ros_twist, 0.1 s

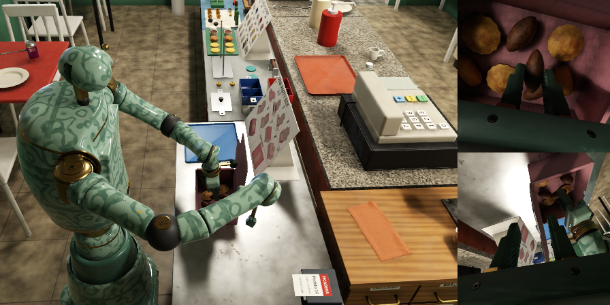R 566 -205 1063, -7 57 -82, -99 4 11, 35. L 477 -2 879, 15 -1 -99, -5 -100 0, 23. Base. Camera 384 -1093 2045, 9 75 -66, 99 -10 3

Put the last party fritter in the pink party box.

right_twist: {linear: {x: 0.000, y: 0.000, z: 0.000}, angular: {x: 0.00, y: 0.00, z: 0.00}}
right_gripper: {position: 0.035}
left_twist: {linear: {x: 0.010, y: 0.000, z: -0.109}, angular: {x: 0.00, y: 0.00, z: 0.00}}
left_gripper: {position: 0.021}
cmd_vel: {linear: {x: 0.000, y: 0.000}, angular: {z: 0.00}}
